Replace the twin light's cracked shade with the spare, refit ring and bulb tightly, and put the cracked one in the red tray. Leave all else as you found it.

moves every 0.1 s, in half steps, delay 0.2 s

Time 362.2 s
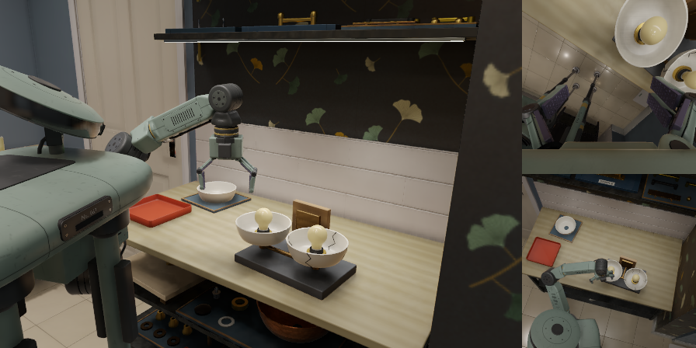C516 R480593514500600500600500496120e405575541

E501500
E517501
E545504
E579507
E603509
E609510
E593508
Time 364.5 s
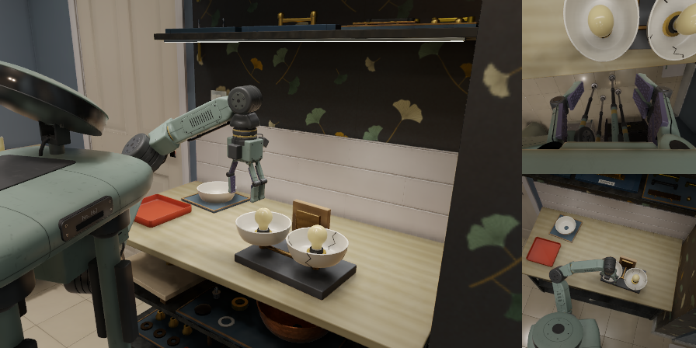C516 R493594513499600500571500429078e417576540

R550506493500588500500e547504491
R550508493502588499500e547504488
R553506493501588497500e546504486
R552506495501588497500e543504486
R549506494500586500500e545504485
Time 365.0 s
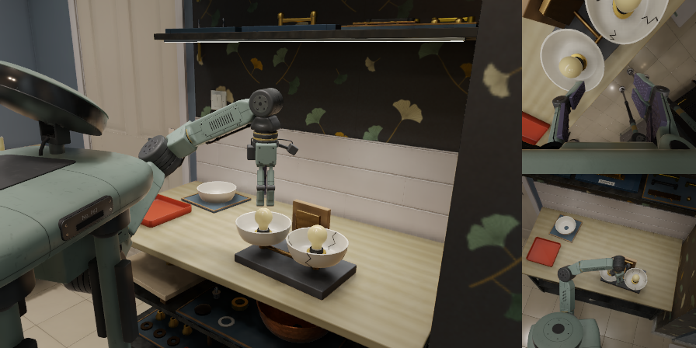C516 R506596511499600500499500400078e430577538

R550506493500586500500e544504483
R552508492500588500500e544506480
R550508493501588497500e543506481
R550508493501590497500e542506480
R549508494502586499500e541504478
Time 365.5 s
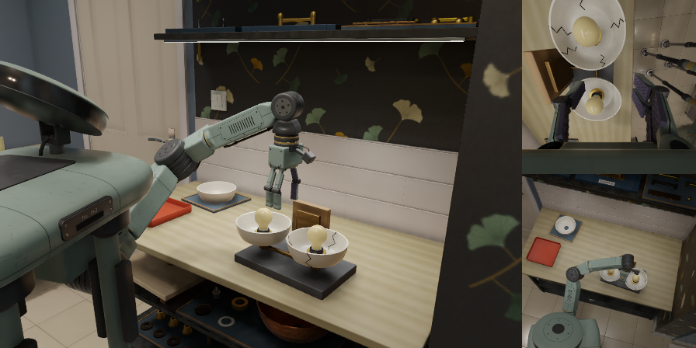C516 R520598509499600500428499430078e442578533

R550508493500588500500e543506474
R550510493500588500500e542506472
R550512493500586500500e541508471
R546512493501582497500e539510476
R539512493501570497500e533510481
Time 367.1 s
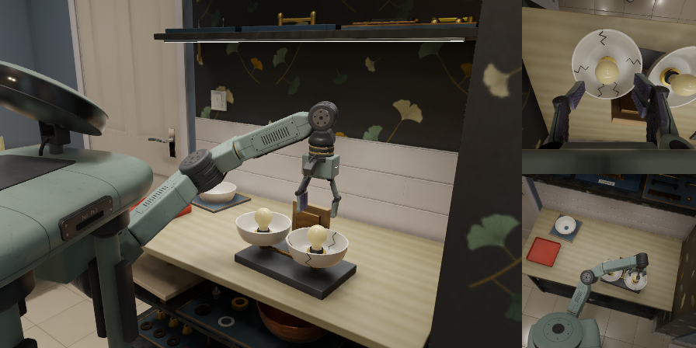C516 R541603506500600500415500552078e462583522

R502546496500578500500
R501544497500574500500
R500540500500566500500
R500536500500562500500
R500534500500558500500
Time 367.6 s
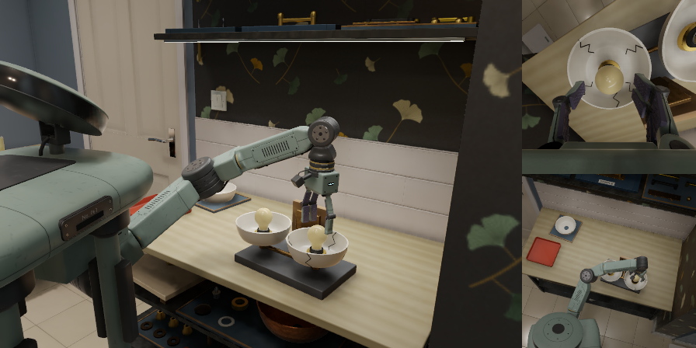C516 R541612505500600500454500589078e462590527

R500532500500556500500
R500528500500544500500
R500520500500532500500
R500510500500518500500
hold
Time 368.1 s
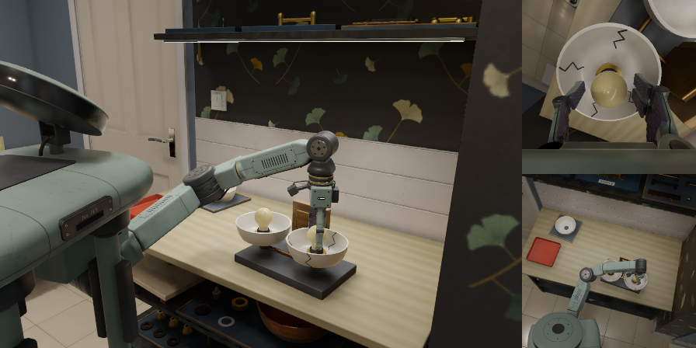C516 R541622505500600500509500600078e462596530

hold
R500500500
R500500500500500500469
R498500501
R497500499
R497500499
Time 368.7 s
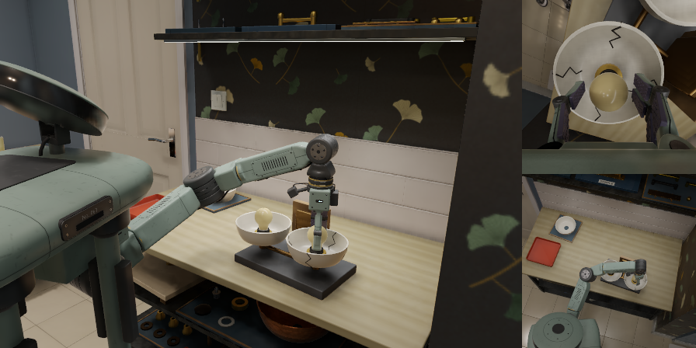C516 R541623505501600500517500599078e462597531

hold
hold
hold
hold
R500500500500500500495
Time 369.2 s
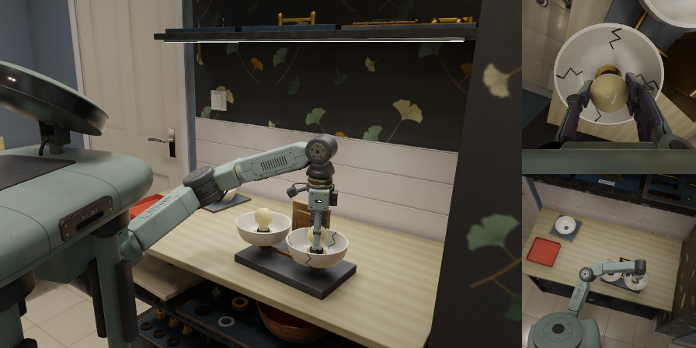C516 R541623505501600500517500599051e461597531

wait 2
R500500500500488500500
R500500500500474500500
R500500500500448500500
R500500500500426500500
R500500500500406500500
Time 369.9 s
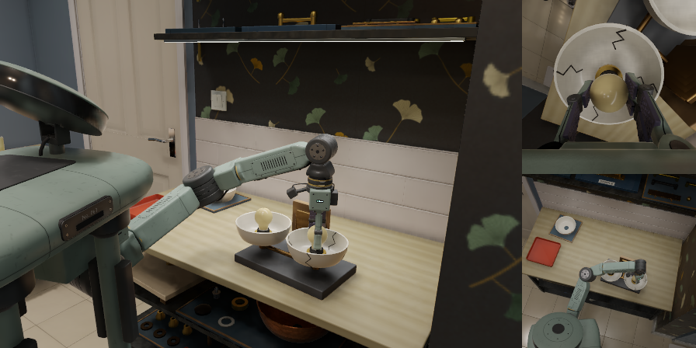C516 R541623505501600500505500600051e461596531

R500500500499392498500
R500500500499388498500
R500500500497386499500
R500500500497386499500
R500500500499388498500
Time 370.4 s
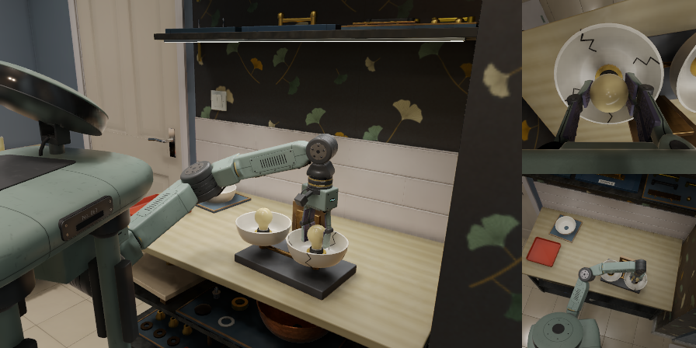C516 R541623505500600501433500574051e460593531

R500500500499388498500
R500500500499388498500
R500500500499386498500
R500500500501386497500
R500500500501386497500
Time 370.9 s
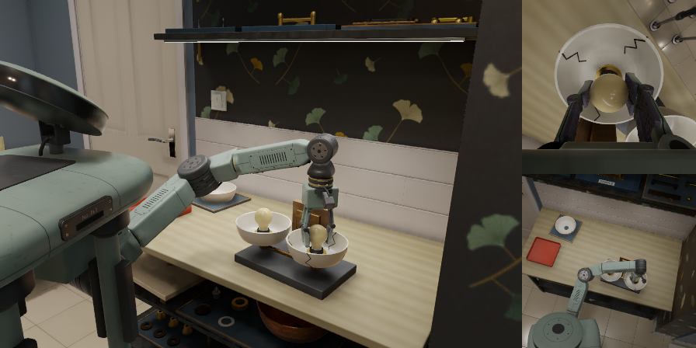C516 R541623505500600500403500474051e458588529

R498500501502388499500e496496501
R498500501502386499500
R500500500502386499500e498502501
R500500500502388499500e497502502
R500500500500390500500
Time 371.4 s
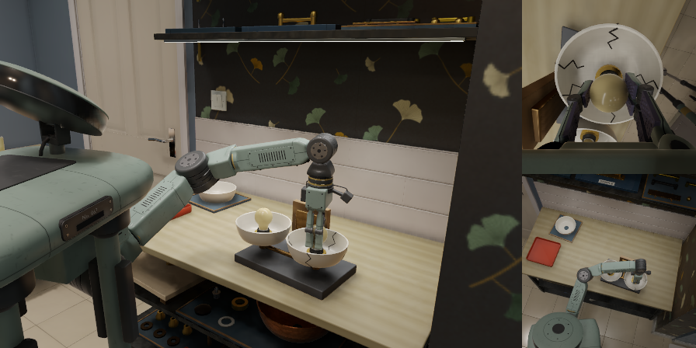C516 R541623505500600500472500404051e457585528

R500500500500388500500e498500501
R500500500500386500500e501504502
R500500500500386500500
R500500500500388500500e500502500
R500500500500388500500
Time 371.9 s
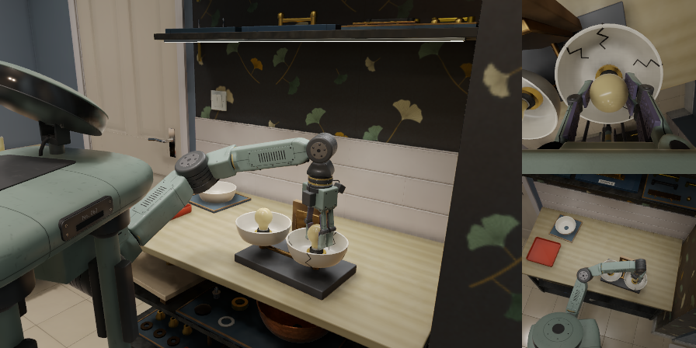C516 R541623505500600500565500424051e457586529

R500500500500386500500e501504502
R500500500500388500500e499504503
R500500500500388500500
R500500500500388500500
R500500500500388500500
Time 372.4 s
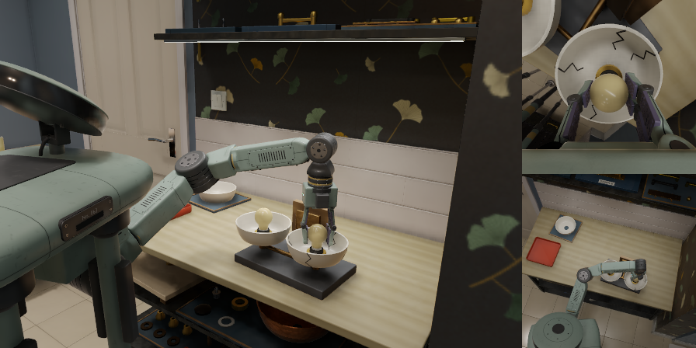C516 R541623505500600500600500505051e457585528

R500500500500408500500
R500502500500428500500
R500502500500462500500
R500502500500486500500
hold
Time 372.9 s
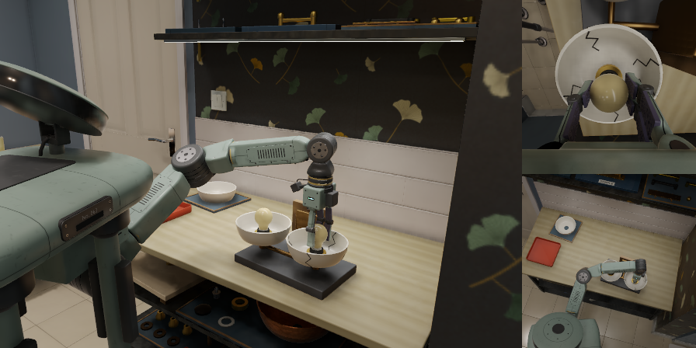C516 R541623505500600500558500582051e455580526

hold
R500502500500512500510
R500502500500528500500
R500500500500552500500
R501498502500572500500
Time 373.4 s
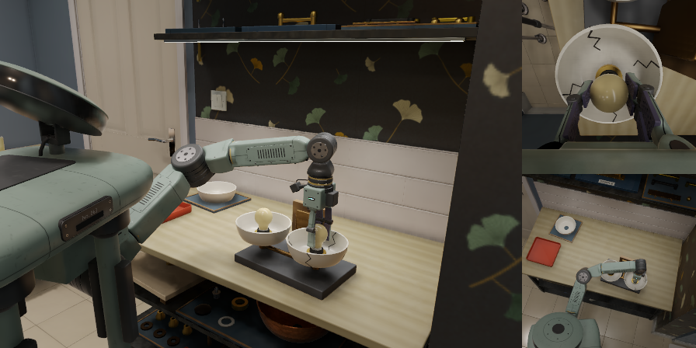C516 R541623505500600500560500580054e455580526

R501500502500592500500
R500500500500606500500
R500500500500612500500
R500500500502610499500
R502500499502614499500
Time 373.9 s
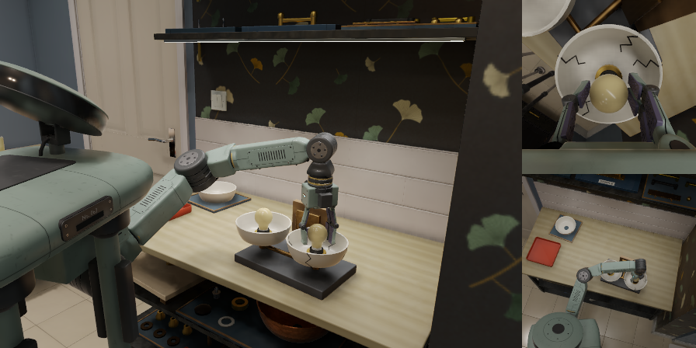C516 R541622505500600500599500517061e456584528

R500500500500614500500e513528508
R500500500501610502500
R500502500501612502500
R500500500500612500500
R500500500500612500500
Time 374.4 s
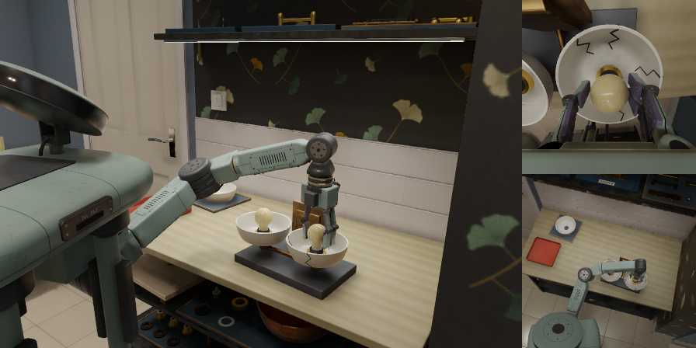C516 R541623505500600500567500426061e459590530

R500500500502612499500
R500500500502614499500
R500500500500610500500
R500500500501612502500e506506498
R502500499501614502500e498494497
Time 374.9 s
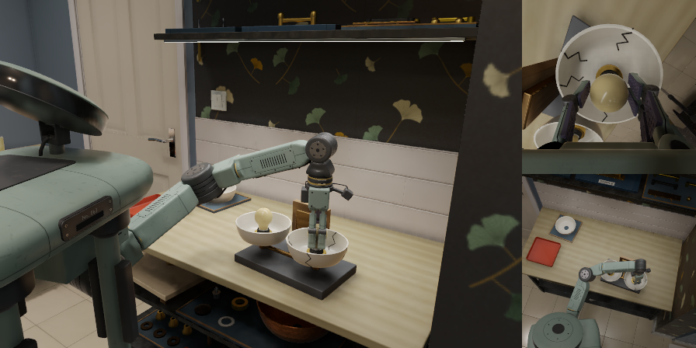C516 R541622505501600500474500404061e460594531

R500500500500614500500
R500500500500612500500
R500502500500614500500e501502502
R501500497500612500500e497494499
R500500500500610500500
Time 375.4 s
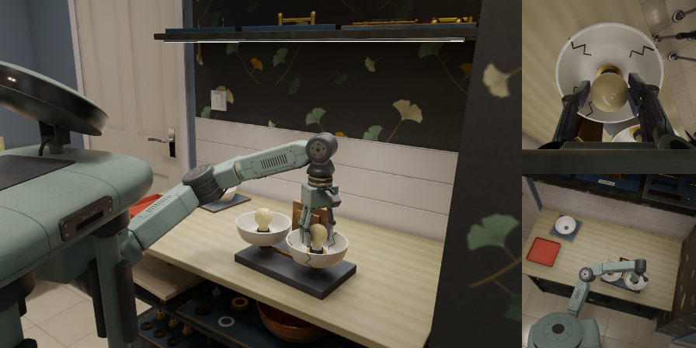C516 R541623505500600500408500461061e461595531

R500500500500612500500
R500500500500614500500e500500500
R500500500502614499500e494490499
R498500501502612499500
R500500500500612500500
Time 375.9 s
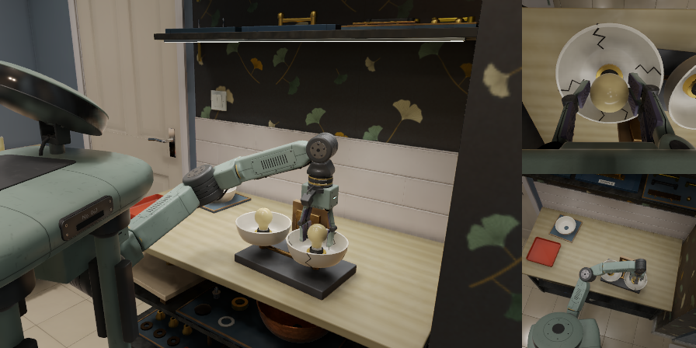C516 R541623505500600500424500565061e461596531

R500500500501610502500
R500500500501594502500
R500500500500568500500
R500500500500540500500
hold
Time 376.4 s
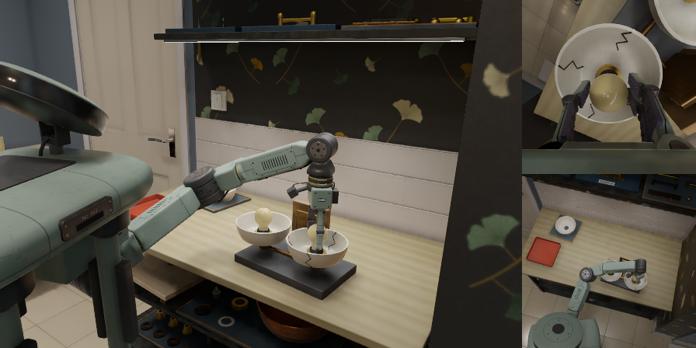C516 R541623505500600500505500600061e462597531

hold
hold
R500500500500488500486
R500500500500474500500
R500500500500450500500
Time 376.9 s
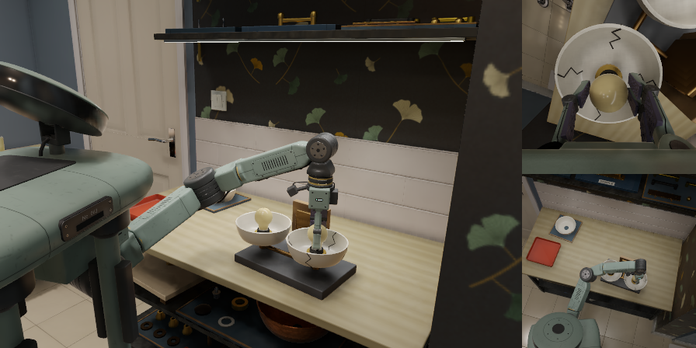C516 R541623505500600500516500599061e462597531

R500500500499426498500
R501500502499406498500
R500500500500394500500
R501500502500390500495
R500500500500386500500
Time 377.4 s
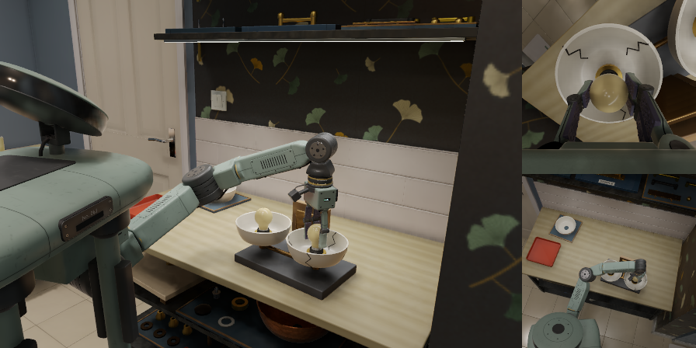C516 R541623505501600500457500590051e461596531

R501500502499386498500
R501500502499386498500
R501500502499388498500
R501500502499386498500
R501500502499386498500
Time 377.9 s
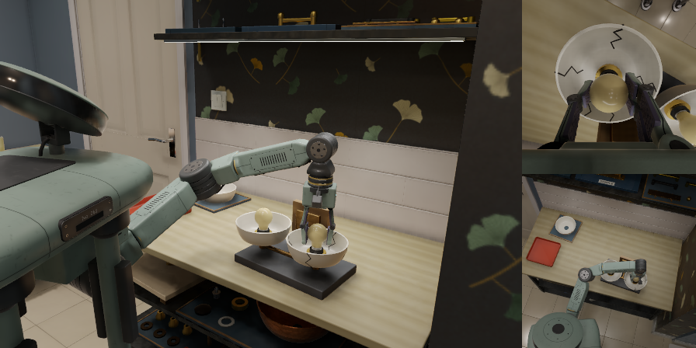C516 R541622505500600501403500522051e459591530

R501500502499388498500
R501500502499388498500
R501500502499386498500
R500500500501386497500e494490499
R500500500502388499500e498498501
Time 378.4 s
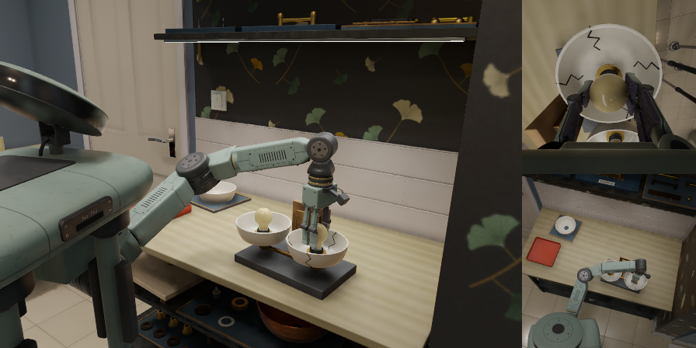C516 R541622505500600500437500423051e458586528

R501500502500388500500
R501500502500386500500e501504502
R500500500500388500500
R500500500500388500500e501504502
R500500500500386500500e501502502
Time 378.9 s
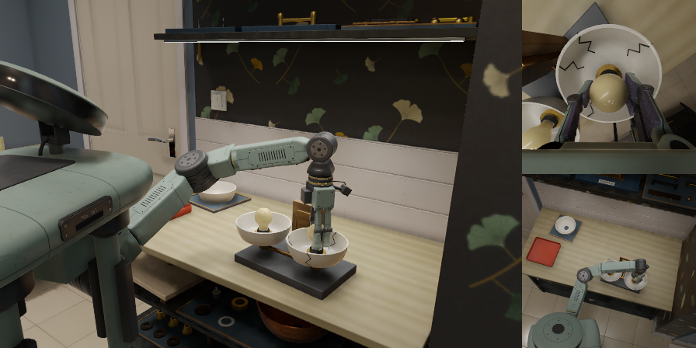C516 R541622505500600500531500405051e457585528

R500500500500388500500
R500498500500390500500e500502500
R500498500500388500500
R500496500500388500500e501498497
R500494500499388498500e501502502
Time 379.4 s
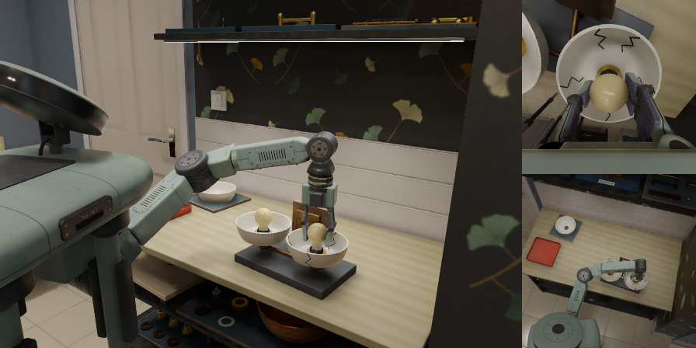C516 R541622505500600500597500476051e457585528

R500494500499386498500
R500492500500390500500
R500492500500408500500
R500490500502428499500
R500490500502460499500
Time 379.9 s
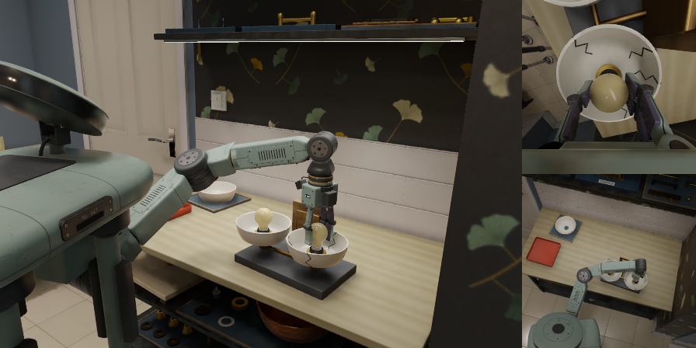C516 R541622505500600500574500567051e456584528

hold
hold
R500500500500500500500
hold
hold
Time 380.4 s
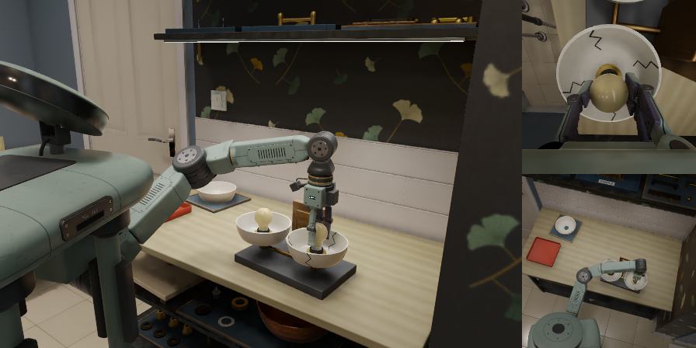C516 R541622505500600500555500583051e456581526

hold
R500496500500512500510
R500494500500526500500
R500494500502550499500
R500500500502574499500
R500504500500594500500
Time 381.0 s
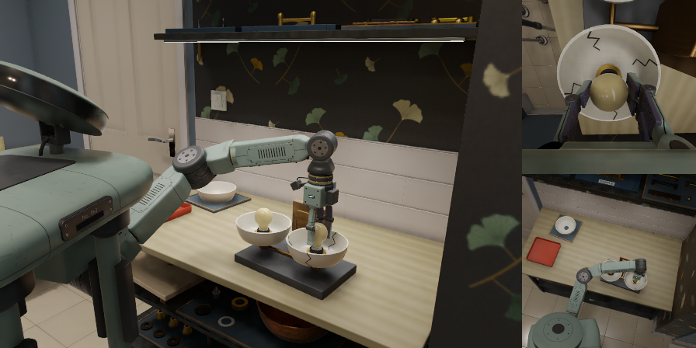C516 R541621505500600500562500579059e456582526

R500504500500604500500
R500502500500610500500
R500502500501614502500
R500502500501614502500
R500502500500612500500
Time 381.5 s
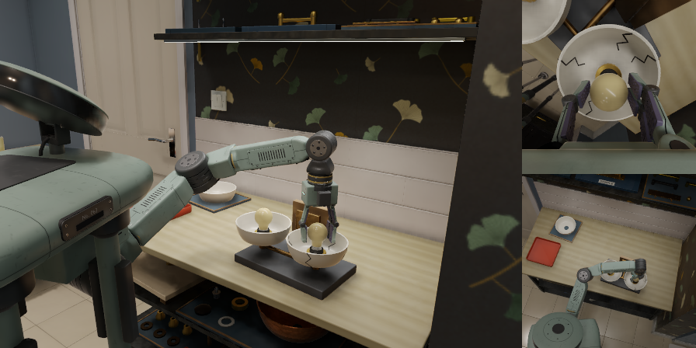C516 R541621505501600500600499508061e457586529

R498500501500610500500
R500500500502610499500
R500500500502614499500
R500500500501612502500
R500500500501610502500e511522502
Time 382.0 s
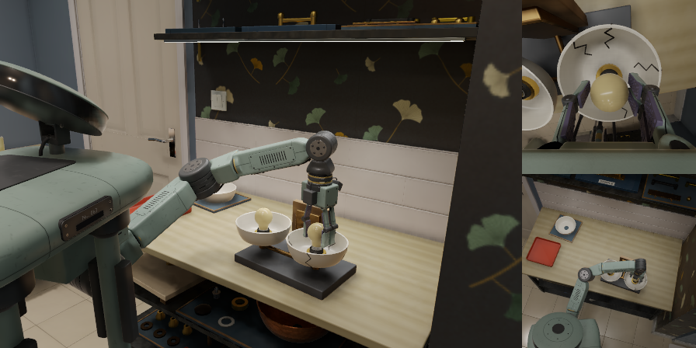C516 R541621505501600500559500420061e459591530

R500500500500612500500
R500500500500614500500
R500500500500614500500e494492499
R502500499500614500500
R500500500502614499500
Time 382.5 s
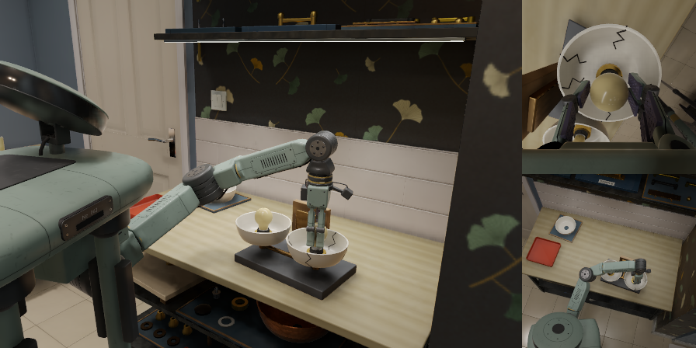C516 R541621505501600500475500403061e461596531

R500500500502612499500
R500500500501614502500e494494499
R500500500501612502500
R500500500500614500500
R500500500500612500500
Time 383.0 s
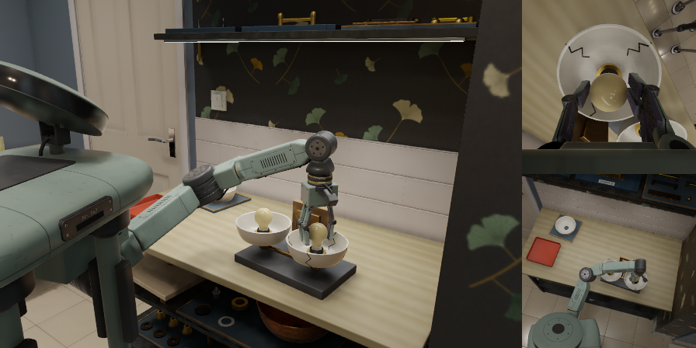C516 R541622505501600500402501480061e461595531

R500500500500612500500e497494499
R500500500500612500500
R500500500502610499500
R500500500500610500500
R500500500501610502500
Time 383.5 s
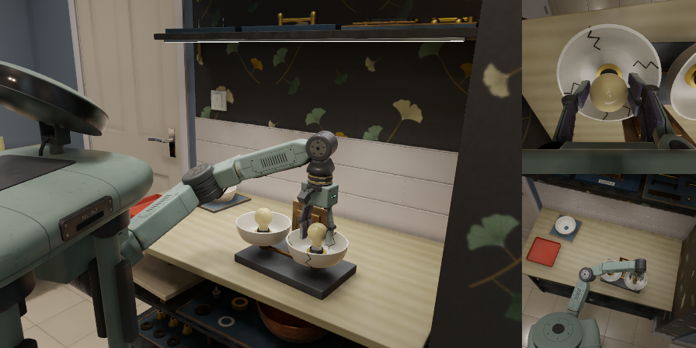C516 R541621505501600500431501573061e461595531

R500500500501592502500
R499500498502572499500
R500500500502538499500
R500500500500514500500
R500500500
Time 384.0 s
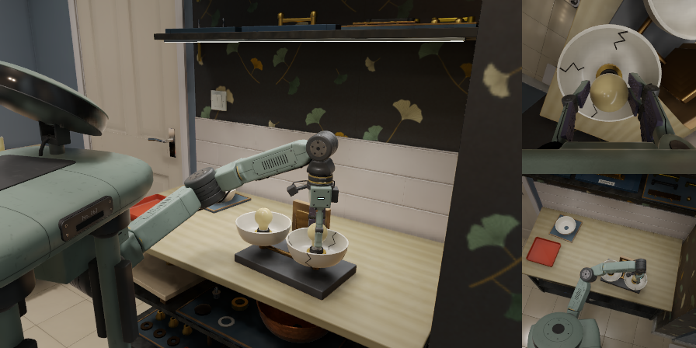C516 R541621505500600500510500599061e462598531

hold
R500500500500498500486
R500500500500488500500
R500500500500474500500
R500500500500450500500
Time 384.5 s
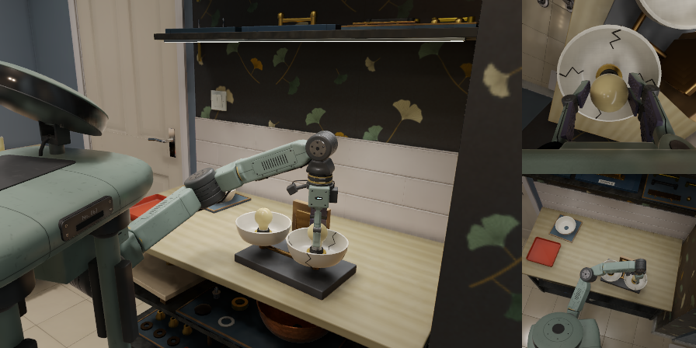C516 R541621505500600500517500599061e463598531

R500500500500428500500
R500500500500408500500
R500500500500394500500
R500500500500390500500
R500500500500388500500
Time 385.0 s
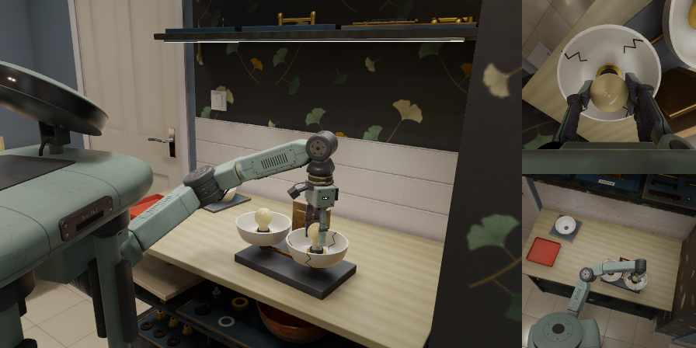C516 R541621505500600500466500594051e462596531

R500500500499386498500
R500500500499386498500
R500500500499390498500
R500500500499388498500
R498500501499390498500
